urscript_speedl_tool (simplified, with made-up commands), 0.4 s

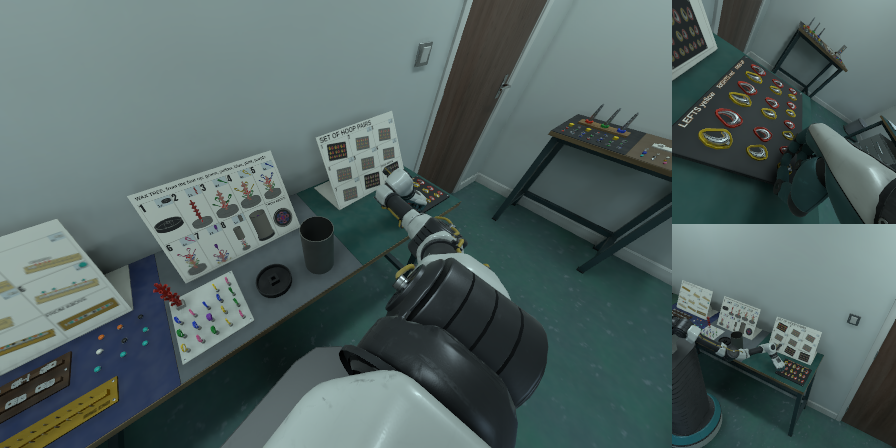R 305 653 672, 0 100 0, 92 0 39, 0, tips 18 38 106, 19 52 108, 7 45 66, -10 42 58, -22 41 53. Base. Head -48 47. Camera 664, 0 74 68, 100 0 0

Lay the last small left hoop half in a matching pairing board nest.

speedl(in_tool([0.000, 0.000, 0.000, 0.00, 0.00, 0.00]), a=5)
rq_move(241)
set_thumb([-0.001, -0.013, 0.001])
set_index([-0.001, 0.022, -0.001])
set_middle([-0.001, -0.002, 0.014])
set_ring([0.000, -0.003, 0.008])
set_little([0.000, -0.001, 0.007])
set_base([0.000, 0.000, 0.000])
set_head([0.00, 0.00])
